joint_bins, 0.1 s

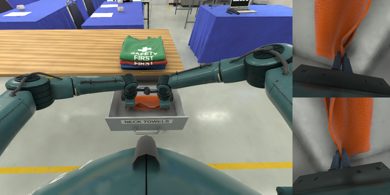R joints 90 15 -125 81 82 -56 -19, 517 -96 692, 18 -8 -98, 98 3 18, 6. L joints 75 20 -100 79 66 -71 -23, 524 86 692, 18 7 -98, -98 -2 -18, 6. Torso joints 298. Base. Head 0 48. Camera 108 0 1224, 67 0 -74, 0 -100 0

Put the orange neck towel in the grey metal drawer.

128 127 128 127 129 127 128 10 128 128 128 127 129 127 128 10 128 128 128 128 128 128
